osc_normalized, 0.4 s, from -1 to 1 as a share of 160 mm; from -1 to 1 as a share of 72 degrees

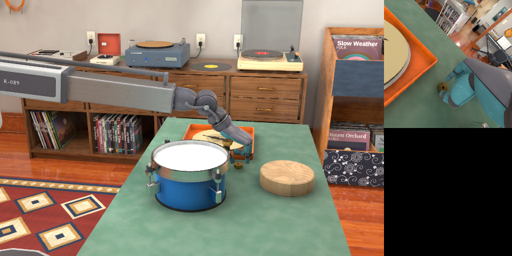R 901 -211 31, 0 1 -100, 97 -24 -1, 13, tips 15 27 121, 15 76 123, 6 36 86, -8 31 78, -18 32 69. Base. Camera 449 -1343 592, 24 91 -35, 97 -25 0

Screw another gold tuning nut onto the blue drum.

[0.000, 0.000, -0.077, 0.000, 0.000, 0.000, 0.61, 0.000, 0.000, 0.000, -0.001, -0.002, -0.003, 0.000, 0.000, 0.000, 0.000, 0.000, 0.000, 0.000, 0.000, 0.000, 0.000, 0.000, 0.000]
